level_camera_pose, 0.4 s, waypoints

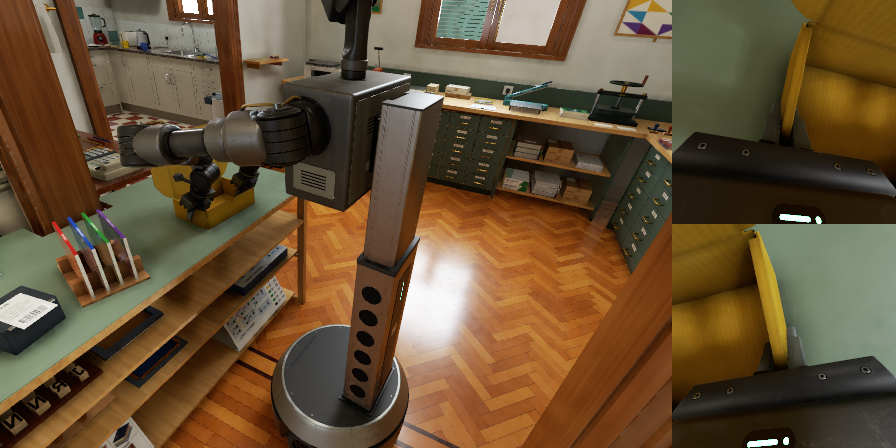R -365 660 1287, -39 89 22, 48 0 88, 10. L -481 647 1077, -42 88 23, 48 0 88, 11. Base. Camera 1479, 3 52 85, 100 -5 0
R409665572461589522548500588010 L380662519458588523548500588011 B500500500

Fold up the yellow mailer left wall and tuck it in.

R408669572459588522547500588009 L379669520459588522548500588009
